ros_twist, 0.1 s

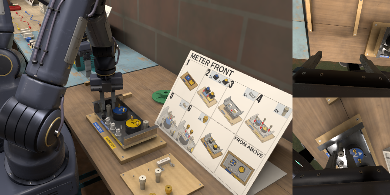R 349 36 77, 0 0 -100, 92 -40 0, 25. L 335 238 151, 1 0 -100, 1 -100 0, 110. Base. Camera 15 -777 595, 45 74 -49, 85 -52 0

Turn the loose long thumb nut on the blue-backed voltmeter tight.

right_twist: {linear: {x: 0.000, y: 0.000, z: 0.000}, angular: {x: -0.01, y: 0.00, z: 2.02}}
right_gripper: {position: 0.025}
left_twist: {linear: {x: 0.000, y: 0.000, z: 0.000}, angular: {x: 0.00, y: 0.00, z: 0.00}}
left_gripper: {position: 0.110}
cmd_vel: {linear: {x: 0.000, y: 0.000}, angular: {z: 0.00}}
